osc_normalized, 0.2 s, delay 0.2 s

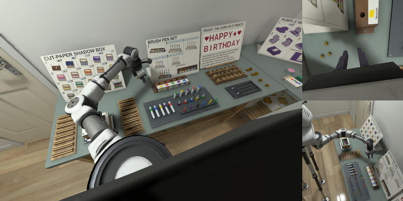R 793 -159 77, 3 -25 -97, -99 -14 0, 30. Base. Camera 238 -24 638, 54 -19 -82, -33 -94 0

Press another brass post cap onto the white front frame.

[0.255, -0.071, -0.071, -0.016, -0.002, 0.011, 0.46, 0.000, 0.000, 0.000]
